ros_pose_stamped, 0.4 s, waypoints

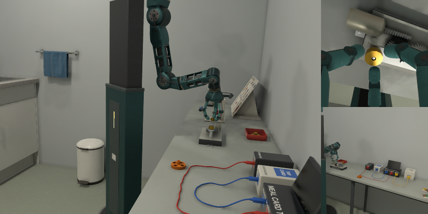R 292 -248 96, 0 0 -100, -85 -52 0, 34, tips 0 -25 152, 21 12 152, -22 13 152. Base. Camera -788 -1301 453, 56 80 -21, 83 -56 4
pose: {position: {x: 0.2921, y: -0.2482, z: 0.0960}, orientation: {x: 0.872, y: -0.489, z: 0.000, w: 0.001}}
gripper: {position: 0.0335}
thumb: {thumb_x: 0.0000, thumb_y: -0.0253, thumb_z: 0.1521}
index: {index_x: 0.0211, index_y: 0.0122, index_z: 0.1521}
middle: {middle_x: -0.0220, middle_y: 0.0127, middle_z: 0.1521}
base: {forward: 0.0000, left: 0.0000, turn_left: 0.000}

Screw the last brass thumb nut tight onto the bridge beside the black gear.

pose: {position: {x: 0.2926, y: -0.2489, z: 0.0952}, orientation: {x: 0.908, y: -0.420, z: 0.001, w: -0.005}}
gripper: {position: 0.0340}
thumb: {thumb_x: 0.0000, thumb_y: -0.0256, thumb_z: 0.1525}
index: {index_x: 0.0216, index_y: 0.0121, index_z: 0.1522}
middle: {middle_x: -0.0220, middle_y: 0.0124, middle_z: 0.1521}
